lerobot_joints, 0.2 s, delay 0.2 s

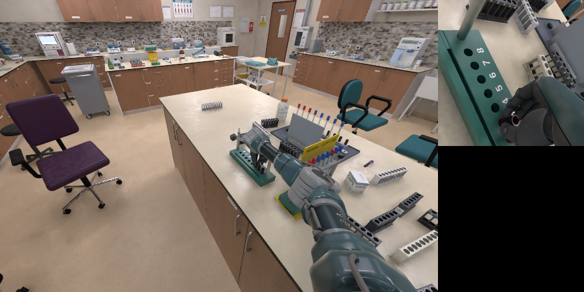R joints 59 46 -52 46 35 -70 58, 638 -535 57, -11 3 -99, 50 -86 -8, 6, tips 15 38 124, 22 59 123, 4 60 121, -12 68 122, -28 70 109. Torso joints 896. Base. Head -29 35. Camera 131 -47 654, 71 -39 -58, -48 -88 0
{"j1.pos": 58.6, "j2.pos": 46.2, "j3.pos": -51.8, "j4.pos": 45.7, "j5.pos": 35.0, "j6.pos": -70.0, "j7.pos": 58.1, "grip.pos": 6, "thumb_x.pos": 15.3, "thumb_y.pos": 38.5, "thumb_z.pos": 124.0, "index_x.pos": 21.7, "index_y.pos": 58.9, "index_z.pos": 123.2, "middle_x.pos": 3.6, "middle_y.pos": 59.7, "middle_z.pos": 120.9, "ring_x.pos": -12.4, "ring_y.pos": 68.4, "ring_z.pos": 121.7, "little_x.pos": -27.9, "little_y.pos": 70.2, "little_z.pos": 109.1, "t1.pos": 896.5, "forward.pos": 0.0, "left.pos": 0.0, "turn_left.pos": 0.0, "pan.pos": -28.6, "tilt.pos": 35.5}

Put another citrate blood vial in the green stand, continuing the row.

{"j1.pos": 58.9, "j2.pos": 46.6, "j3.pos": -51.6, "j4.pos": 46.6, "j5.pos": 35.1, "j6.pos": -70.9, "j7.pos": 58.0, "grip.pos": 12, "thumb_x.pos": 15.3, "thumb_y.pos": 35.8, "thumb_z.pos": 124.1, "index_x.pos": 21.9, "index_y.pos": 61.5, "index_z.pos": 123.4, "middle_x.pos": 3.4, "middle_y.pos": 63.2, "middle_z.pos": 121.2, "ring_x.pos": -12.5, "ring_y.pos": 71.5, "ring_z.pos": 121.7, "little_x.pos": -27.9, "little_y.pos": 73.3, "little_z.pos": 109.1, "t1.pos": 896.4, "forward.pos": -0.1, "left.pos": -0.1, "turn_left.pos": 0.0, "pan.pos": -28.5, "tilt.pos": 35.4}
